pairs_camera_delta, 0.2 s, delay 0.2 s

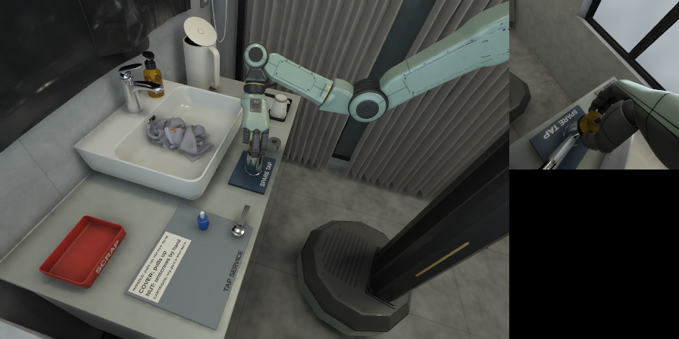R 7 -77 821, -10 67 73, 5 74 -67, 43, tips 20 24 149, 31 86 150, 8 86 150, -14 51 68. Base. Camera 684, 10 -67 -74

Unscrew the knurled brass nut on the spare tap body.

position x=+0 y=+0 z=+0 rotation rx=-2.2 ry=+15.4 rz=+16.7 grip=+8 thumb thumb_x=+0 thumb_y=-4 thumb_z=+0 index index_x=+0 index_y=+4 index_z=+0 middle middle_x=+0 middle_y=+3 middle_z=+0 ring ring_x=+0 ring_y=+0 ring_z=+0 | base forward=+0 left=+0 turn_left=+0.0
